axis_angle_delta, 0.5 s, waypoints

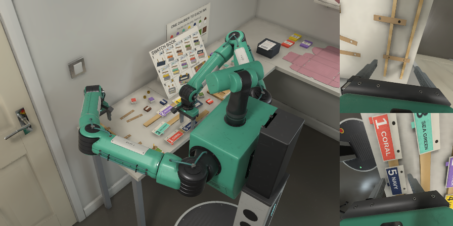R 399 -203 830, -1 1 -100, 99 -10 -1, 64. L 731 103 870, 0 -1 -100, 9 100 -1, 106. Base. Camera -286 839 2055, 45 -58 -68, -79 -61 0

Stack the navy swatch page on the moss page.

right position: 0.0 0.0 -0.9; rotation: 0.12 -0.07 -0.99 0.5; gripper: 4.9
left position: 0.0 0.0 0.0
base: 0.0 0.0 0.0
